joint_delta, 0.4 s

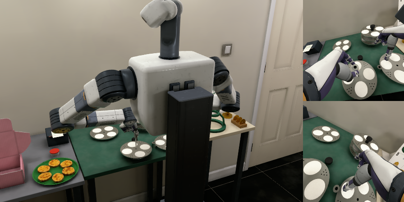R joints 28 43 -58 102 21 -50 65, 521 -150 106, 0 26 -97, 100 0 0, 70, tips 15 -12 123, 15 101 125, 6 44 74, -10 40 66, -22 39 59. L joints 47 32 -94 116 2 -70 117, 432 -5 143, 8 -42 -91, -98 -17 0, 8, tips 15 -30 124, 15 -62 125, 6 -45 63, -10 -42 56, -22 -42 51. Torso joints 892. Base. Camera -887 499 937, 84 -38 -39, -41 -91 1

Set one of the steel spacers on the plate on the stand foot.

R500500500499500501500501t500501500i500504498m500500499r500500500l500500499 L500497487486491511512492t501487496i502511496m500500500r500500500l500500500 B500500500
